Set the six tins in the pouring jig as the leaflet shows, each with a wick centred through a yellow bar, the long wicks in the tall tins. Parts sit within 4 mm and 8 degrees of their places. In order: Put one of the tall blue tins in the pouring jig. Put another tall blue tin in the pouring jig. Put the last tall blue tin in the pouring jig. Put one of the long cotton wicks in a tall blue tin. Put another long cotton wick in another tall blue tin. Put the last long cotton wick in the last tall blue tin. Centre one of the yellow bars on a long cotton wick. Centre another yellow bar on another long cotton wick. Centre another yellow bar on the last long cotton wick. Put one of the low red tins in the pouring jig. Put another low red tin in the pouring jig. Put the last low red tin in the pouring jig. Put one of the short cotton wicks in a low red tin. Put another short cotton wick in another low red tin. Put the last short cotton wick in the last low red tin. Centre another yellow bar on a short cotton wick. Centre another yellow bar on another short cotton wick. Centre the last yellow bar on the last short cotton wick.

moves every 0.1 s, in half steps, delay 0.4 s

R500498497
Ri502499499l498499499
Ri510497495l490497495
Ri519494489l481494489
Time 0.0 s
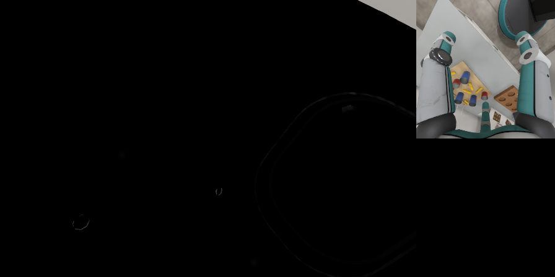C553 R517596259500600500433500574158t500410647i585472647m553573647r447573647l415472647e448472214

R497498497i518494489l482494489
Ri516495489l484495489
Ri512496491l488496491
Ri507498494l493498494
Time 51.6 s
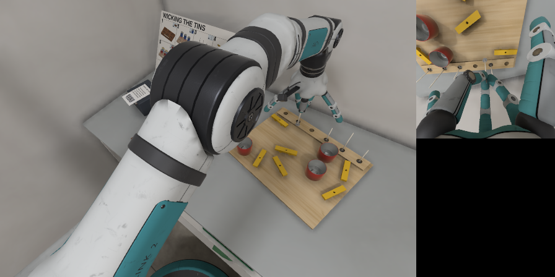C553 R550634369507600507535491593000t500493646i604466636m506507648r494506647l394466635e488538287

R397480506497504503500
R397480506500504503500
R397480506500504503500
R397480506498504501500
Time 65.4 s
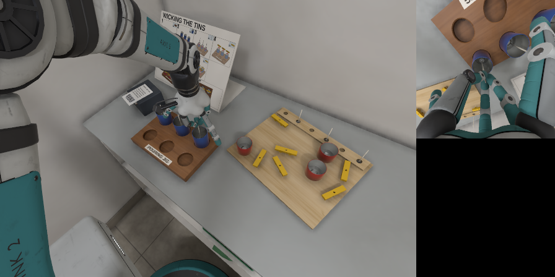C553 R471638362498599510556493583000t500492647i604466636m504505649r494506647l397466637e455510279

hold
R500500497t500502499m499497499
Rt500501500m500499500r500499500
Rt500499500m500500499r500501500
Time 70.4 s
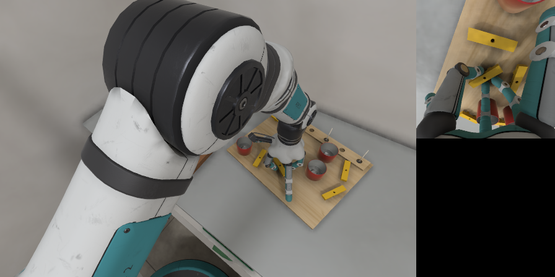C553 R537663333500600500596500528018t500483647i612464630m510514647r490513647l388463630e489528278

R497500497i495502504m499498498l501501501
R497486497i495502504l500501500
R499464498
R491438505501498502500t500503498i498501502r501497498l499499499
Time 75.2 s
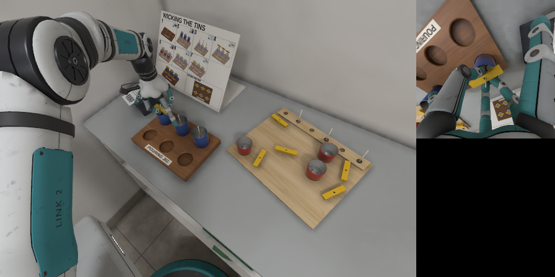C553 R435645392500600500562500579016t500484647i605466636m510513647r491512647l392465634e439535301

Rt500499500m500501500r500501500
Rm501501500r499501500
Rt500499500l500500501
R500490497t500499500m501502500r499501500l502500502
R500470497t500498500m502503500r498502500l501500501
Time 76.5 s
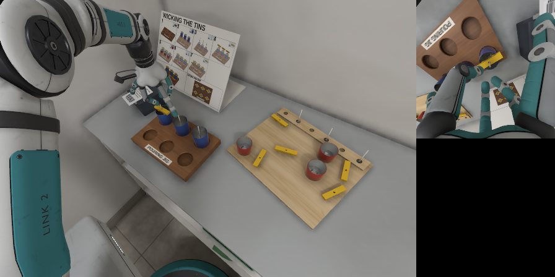C553 R441629388500600501558500582023t500481647i610465632m511516647r489515647l389464631e442524294

R590512442499478498500l499500499
R589514441499478498500
R590512439500480500500
R592512441500480500500
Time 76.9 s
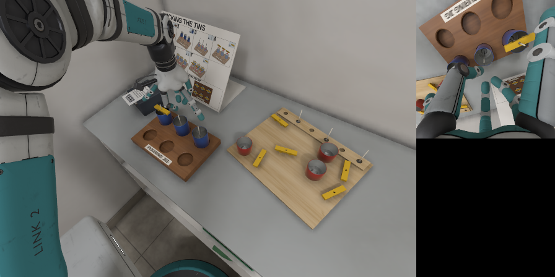C553 R461629376500600501544499590023t500481647i613463629m511516646r489515647l388464630e450517286

R592514441499478498500
R590514442499478498500
R589514441500478500500
R589512441500480500500
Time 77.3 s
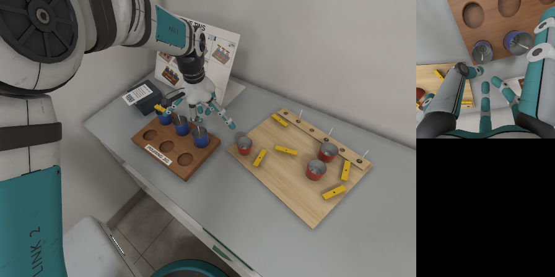C553 R481632363499600501529500596023t500481647i613463629m511516646r489515647l387464629e458513281

R592512441499480498500
R592514441500478497500
R589514441502478499500
R589514441500478500500
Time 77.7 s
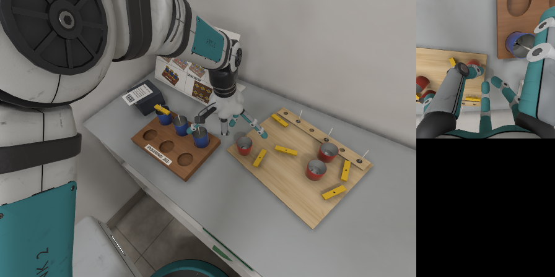C553 R500636351499600500513500599023t500481647i613463629m511516646r489515647l387464629e466512277

R592514441499480498500
R592514441499480498500
R590512442500478500500
R589514441500478500500
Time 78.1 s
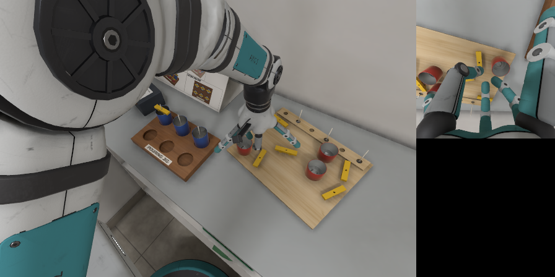C553 R520639339499600501496499600023t500481647i613463629m511516646r489515647l387464629e475513273

R590514442500478497500
R590516442500480497500
R588518444499480498500
R583524446500480500500
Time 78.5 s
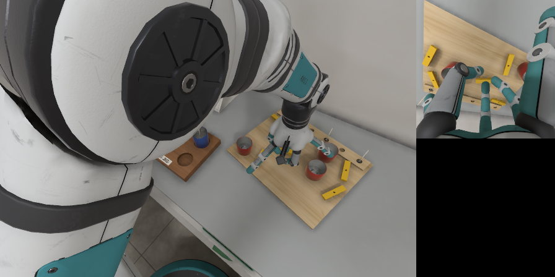C553 R540642327499600500480500598023t500481647i613463629m511516646r489515647l387464629e485516269

R574528451502482499500
R557530462500484497500
R541532471499488498500
R523530483500492500500
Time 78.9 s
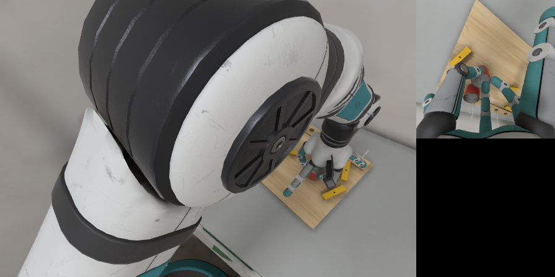C553 R559647315499600500465500594023t500481647i613463629m511516646r489515647l387464629e496522266

R511524491502494499500
R502512496
R500504497
hold
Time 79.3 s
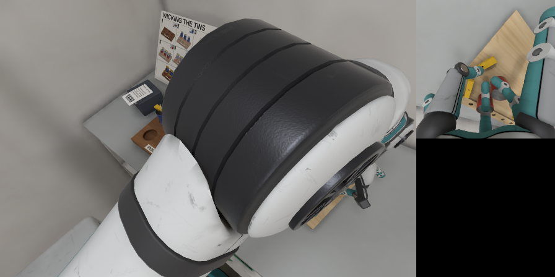C553 R569654309499600500456500590023t500481647i613463629m511516646r489515647l387464629e503529264

R499500498
hold
hold
hold
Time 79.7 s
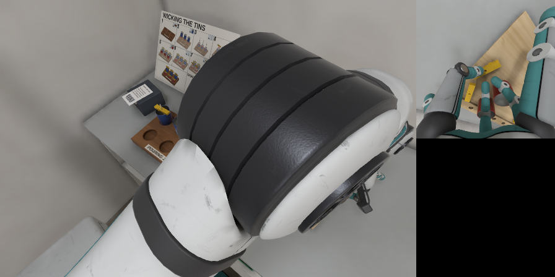C553 R570656309500600500455500589023t500481647i613463629m511516646r489515647l387464629e503530264

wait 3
R500498500
hold
hold
R499498498
R499500498t500498500m501501500r499502499
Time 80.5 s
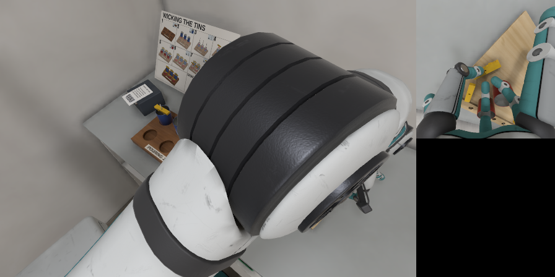C553 R570656309500600500455500589023t500481647i613463629m511516646r489515647l387464629e503530265

R499506498t500496500m502503500r498503499
R497514500
R497520500500498500500t500498500
R499520498
R497516497
R499512498
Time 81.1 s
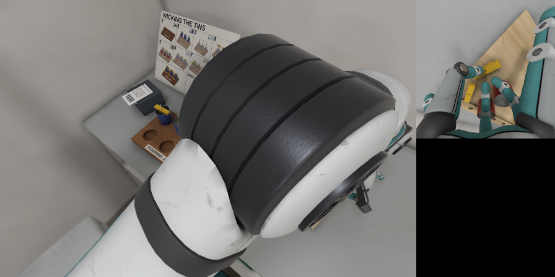C553 R570658309500600500455500589027t500478647i613463629m512517646r488517646l387464629e504531265

R499506498
R500502497
R500500497
hold
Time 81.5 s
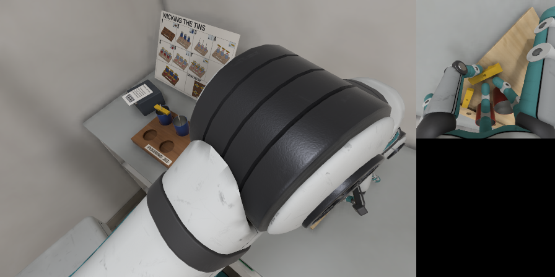C553 R569662309500600500454500589030t500477647i613463629m513519646r487518646l387464629e505533266

hold
hold
Rt500503500m499498500r502498500
Rt500507500m497495500r504495500
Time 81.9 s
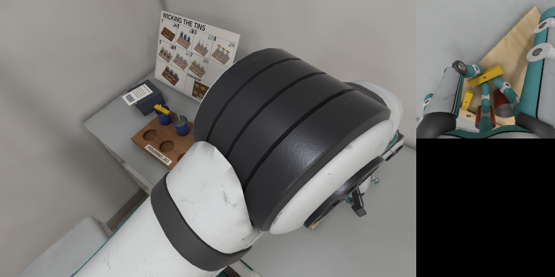C553 R569663309500600500454500589030t500477647i613463629m513519646r487518646l387464629e505533266

Rt500510500m495492500r506492500
Rt500505500m498497500r502497500
Rt500503499i499500501m498498499r501498499l502500502
Ri497501502l503501503
Rt500504498i497501503m498497499r502497499l504501504
R499496498i497501502l505502505
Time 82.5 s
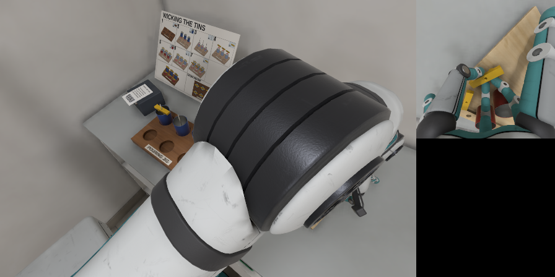C553 R569663309500600500454500589017t500484647i613463629m510514647r490513647l387464629e505533266

R497484500t500503499i495502504l505502504
R497464500i497501503l502501502
R485446507500506500500i497501502
R465436517500512500500l501500500
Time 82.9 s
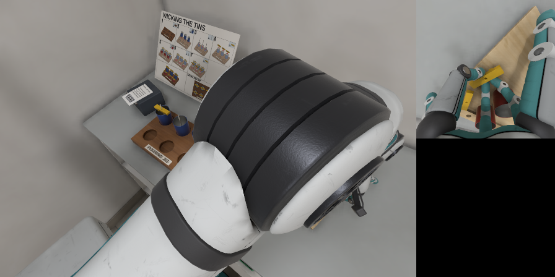C553 R569663309500600500454500589017t500485647i610464632m510514647r490513647l390465632e505533266

R442440531500518500500i499500501l499499499
R424456543498522501500
R414472549498524501500i499500501r501498499l501500501
R410478552500526500500i501500499l501500500
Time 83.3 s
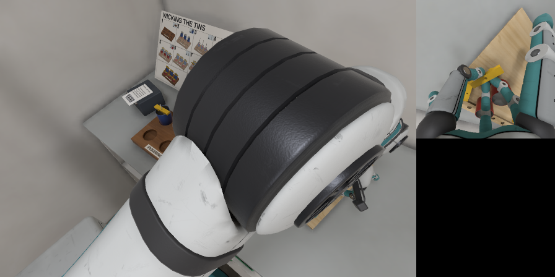C553 R566653311500600500458500591017t500484647i605466636m510514647r491513647l393466635e500526265

R409478551500526500500
R409478551501524502500i501500499m499497499l499500499
R411478549501524502500i499500501l501501501
R411478549500524500500
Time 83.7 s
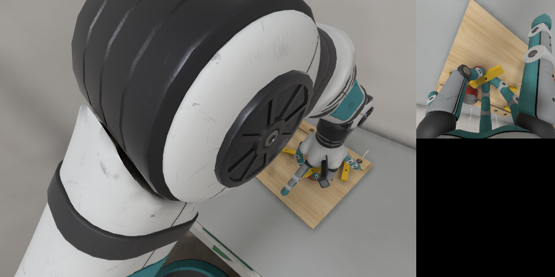C553 R548646322501600500475500597017t500484647i605466636m510514647r491513647l394465635e489518268

R409478551500524500500
R410478552501524502500i501500499
R412478551501524502500
R411480549500524503500
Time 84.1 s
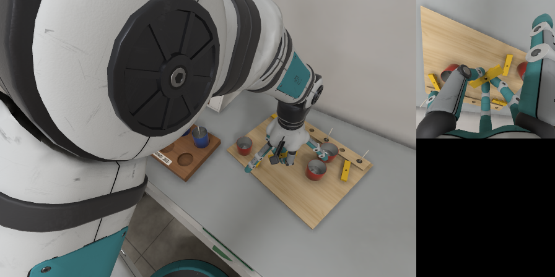C553 R528641333501600500493500600016t500484647i606465635m510513647r491513647l394466635e479514271

R411478549501524502500i500500499r500497499
R412478551501526502500i498500501
R411478549501526502500
R411478549500524500500
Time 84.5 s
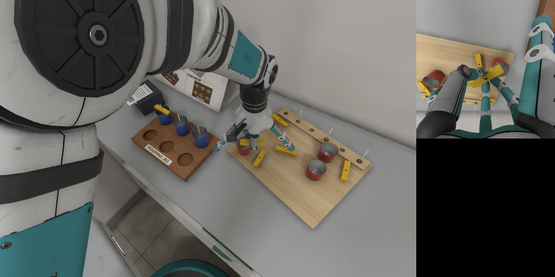C553 R509637344501600500512500599016t500484647i607465635m510513647r491513647l395466636e470511274

R411478549500524500500
R412478551501524502500
R412478551501524502500
R411478549501524502500
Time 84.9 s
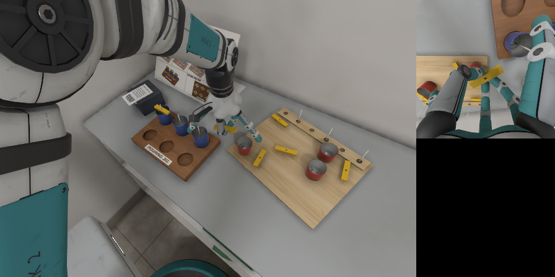C553 R489632356501600500531500595016t500484647i605465635m510513647r490513647l395466636e461511277

R412480548501524502500
R420484544501522502500
R433498536500518500500
R449518527500516500500
